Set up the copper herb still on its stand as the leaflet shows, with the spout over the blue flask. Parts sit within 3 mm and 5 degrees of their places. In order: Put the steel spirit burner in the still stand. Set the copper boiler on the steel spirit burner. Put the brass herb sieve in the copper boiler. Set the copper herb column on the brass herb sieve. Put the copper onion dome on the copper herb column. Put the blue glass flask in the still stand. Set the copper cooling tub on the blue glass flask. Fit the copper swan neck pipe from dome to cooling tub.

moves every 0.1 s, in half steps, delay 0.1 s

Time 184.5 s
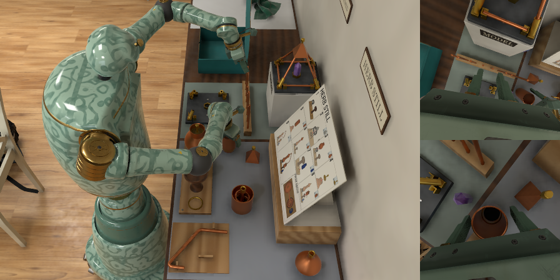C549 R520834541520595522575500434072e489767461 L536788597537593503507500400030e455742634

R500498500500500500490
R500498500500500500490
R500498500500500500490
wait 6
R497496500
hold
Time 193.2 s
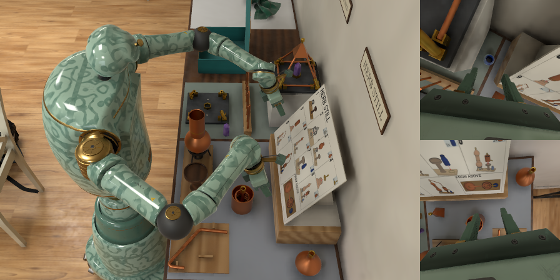C549 R546786445537593504512499401046e477739391 L568804554538592506519499402054e491750596

R571534391500528494500
R572538397499526496500
R575544402500520497500
R572554417500514497500
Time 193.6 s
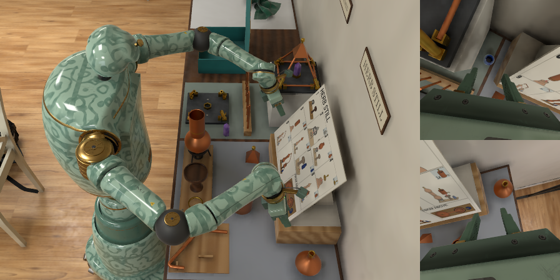C549 R561794422539592497493500400046e476743389 L568804554538592507519499402054e491750596

R567560434
R550554457
R531540480
R514520497
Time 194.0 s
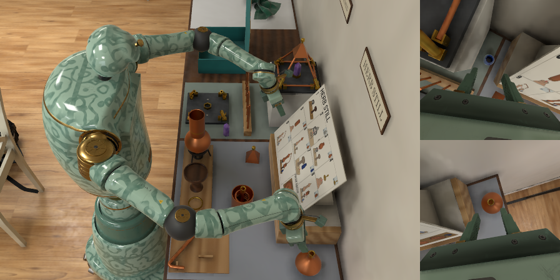C549 R574806408539592495488500401046e481750397 L568804554537592507519499402054e491750596

R507508504
R503502503
hold
hold
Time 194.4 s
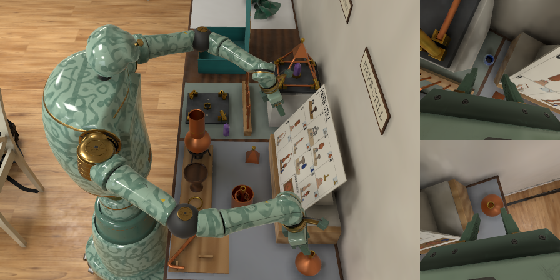C549 R575807408540592495488500401046e482751398 L568804554537592506519499402054e491750596

R503510500
R508522497
R518540498
R524552498501500499500
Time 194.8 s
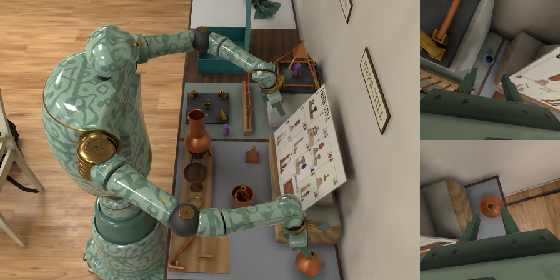C549 R576811408540592495488500401046e483752400 L568804554537592507519499402054e491750596

R521550498
R518540498
R514528500
R510522501
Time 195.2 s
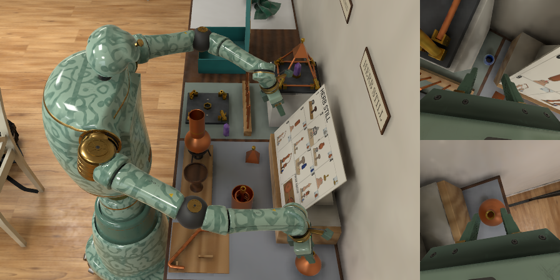C549 R581821407540592496488500401046e487757409 L568804554537592507519499402054e491750596

R506510500
hold
hold
R499498499499500499460
